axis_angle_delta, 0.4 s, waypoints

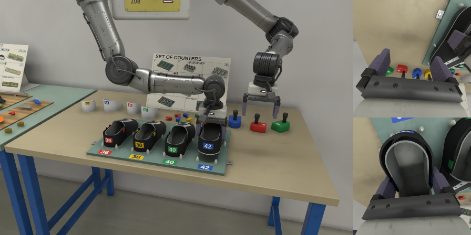R 349 160 92, 1 0 -100, -48 -88 0, 79. L 391 321 175, 0 0 -100, -48 -87 0, 94. Base. Camera 1186 -203 538, -89 24 -39, 26 97 2

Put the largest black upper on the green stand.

right position: -0.1 -0.1 -0.8; rotation: 0.18 0.97 0.14 0.7; gripper: 6.9
left position: 0.0 0.0 0.0; rotation: 0.52 -0.52 -0.68 0.2
base: 0.0 0.0 0.0
